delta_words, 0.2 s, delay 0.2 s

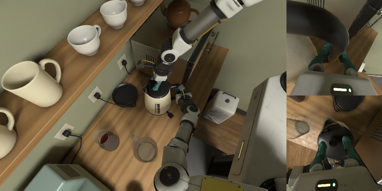R 14 535 342, -27 96 -4, -11 1 99, 42. L 152 660 371, -9 43 90, 100 -1 10, 14. Camera 837, -7 89 46, 100 7 0

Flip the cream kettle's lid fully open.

R left 5 down 18 near 2 tipaway 0 L right 1 up 1 near 1 tipleft 2 close 14
